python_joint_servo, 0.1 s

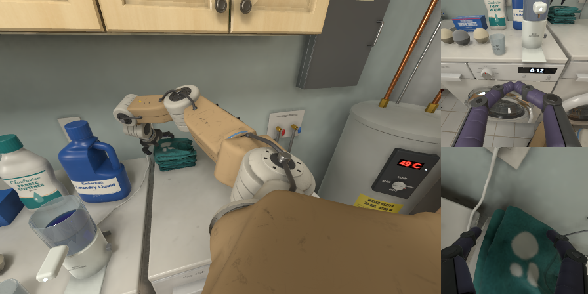R joints 103 48 -119 53 -69 -26 -139, 496 -685 84, 19 -68 -71, -65 -63 43, 107, tips 0 -63 146, 0 61 147. L joints 7 26 -28 138 -46 -43 142, 338 32 61, 54 -73 -41, -81 -59 0, 0, tips 0 7 145, 0 -6 146. Torso joints 458. Base. Head -75 32. Camera 48 -88 500, 23 -82 -52, -96 -27 0
right.servo_j([1.804, 0.835, -2.085, 0.922, -1.210, -0.448, -2.418])
right.gripper.move(0.107)
right.move_thumb(0.000, -0.063, 0.146)
right.move_index(0.000, 0.061, 0.147)
left.servo_j([0.123, 0.456, -0.487, 2.406, -0.809, -0.755, 2.473])
left.gripper.move(0.000)
left.move_thumb(0.000, 0.007, 0.145)
left.move_index(0.000, -0.006, 0.146)
torso.move(0.458)
base.move(0.000, 0.000, 0.000)
head.move(-1.302, 0.550)

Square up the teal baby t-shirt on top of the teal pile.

right.servo_j([1.807, 0.842, -2.085, 0.932, -1.211, -0.452, -2.417])
left.move_thumb(0.000, 0.004, 0.144)
left.move_index(0.000, -0.003, 0.144)
